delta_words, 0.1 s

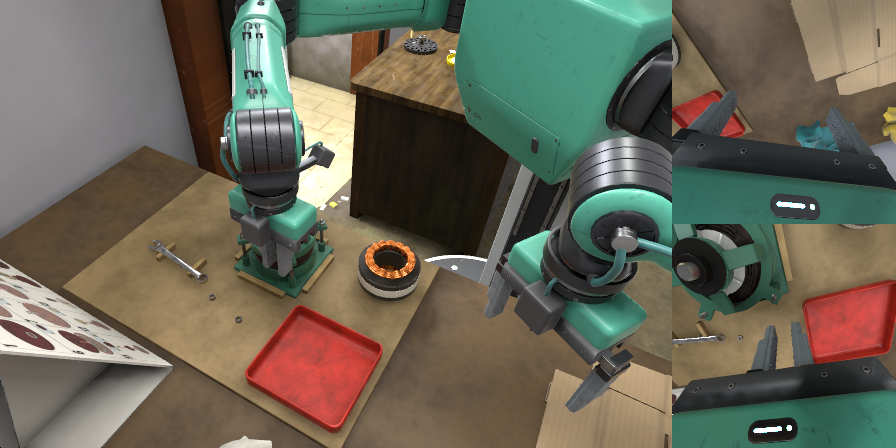R -74 511 450, -1 100 0, 83 1 -55, 18. L 216 431 262, 0 100 0, 46 0 -89, 110. Base. Camera 1446, 1 69 72, 100 -2 0

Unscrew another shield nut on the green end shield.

R right 28 up 21 away 31 cw 25 L down 1 tipaway 0 B500500500
